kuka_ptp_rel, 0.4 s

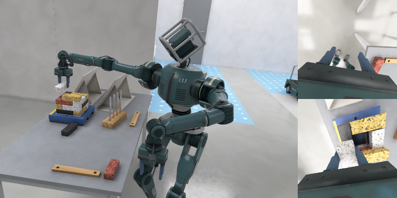R joints 103 79 -91 41 -97 98 110, 346 -735 235, 1 -1 -100, -51 86 -2, 45. L joints 97 32 -105 68 -81 82 56, 579 223 160, 1 1 -100, 35 -94 -1, 70. Torso joints 406. Base. Camera 1228 656 794, -75 -55 -37, -62 78 8

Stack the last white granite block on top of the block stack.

R: PTP_REL {A1 -0.74, A2 0.03, A3 -0.22, A4 0.24, A5 0.67, A6 -0.71, A7 0.30}
R: GRIP(35.0)
L: PTP_REL {A1 -2.32, A2 -11.70, A3 -2.24, A4 -0.43, A5 0.38, A6 -4.21, A7 13.96}
